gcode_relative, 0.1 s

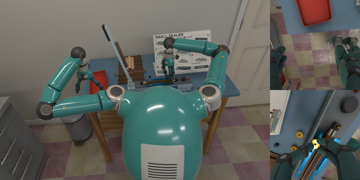R 419 -52 95, -1 1 -100, -81 -59 0, 6, tips 0 -11 143, 12 12 146, -12 12 146. L 183 404 174, 0 0 -100, 0 -100 0, 126, tips 0 75 145, 12 -74 147, -12 -74 147. Base. Camera -554 28 826, 74 11 -66, 9 -99 -8

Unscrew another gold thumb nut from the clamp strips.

T1 G91 G1 X0.0 Y0.0 Z0.0 A-0.3 B-0.1 C5.4 S0.0
